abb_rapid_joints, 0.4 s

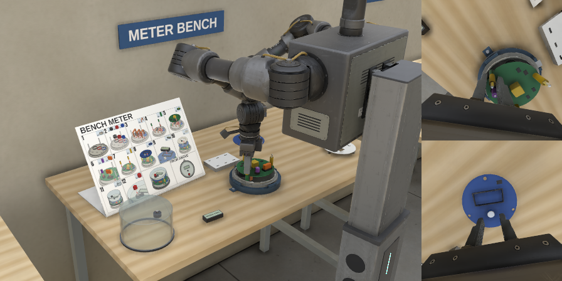R joints 88 23 -127 81 -53 4 0, 559 -247 48, 0 0 -100, -50 -87 0, 34. L joints 88 0 -121 120 -63 -17 57, 336 56 83, 0 -1 -100, 51 -86 1, 22. Torso joints 858. Base. Camera -556 1222 893, 61 -66 -43, -73 -68 1
T_ROB_R: MoveAbsJ [88.0,22.7,-126.7,80.9,-52.7,3.6,-0.3], vmax, fine, tool0;
T_ROB_R: g_MoveTo 34.0;
T_ROB_L: MoveAbsJ [88.0,0.0,-121.2,119.7,-62.9,-16.9,56.7], vmax, fine, tool0;
T_ROB_L: g_MoveTo 21.6;
Set_torso [858.0];
Set_base [0.0,0.0,0.0];

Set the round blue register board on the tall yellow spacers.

T_ROB_R: MoveAbsJ [84.1,22.0,-124.8,76.6,-52.8,2.5,-3.6], vmax, fine, tool0;
T_ROB_L: MoveAbsJ [88.4,0.0,-120.9,120.1,-63.0,-16.7,57.1], vmax, fine, tool0;
Set_torso [855.4];
Set_base [-0.1,0.0,0.0];
